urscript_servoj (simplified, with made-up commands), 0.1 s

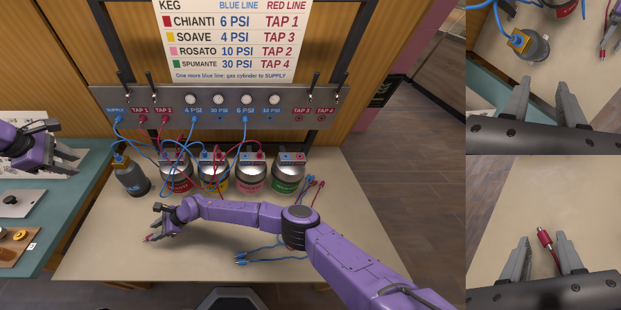R joints 55 -9 84 61 94 37 -66, 357 297 50, -20 78 -59, 97 24 0, 38. L joints 98 97 96 107 67 102 -90, 454 477 329, 31 -15 -94, -90 -37 -24, 38. Torso joints 764. Base. Head 1 48. Camera 129 2 738, 67 1 -74, 1 -100 0
right: servoj([0.9660, -0.1648, 1.4672, 1.0666, 1.6319, 0.6539, -1.1474])
right: rq_move(152)
left: servoj([1.7146, 1.6876, 1.6817, 1.8661, 1.1608, 1.7830, -1.5710])
left: rq_move(151)
set_torso([0.764])
set_base([0.000, 0.000, 0.0000])
set_head([0.0101, 0.8380])

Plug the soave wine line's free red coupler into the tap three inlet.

right: servoj([0.9394, -0.2497, 1.4418, 0.9533, 1.6161, 0.6405, -1.1372])
set_base([0.000, 0.000, 0.0001])
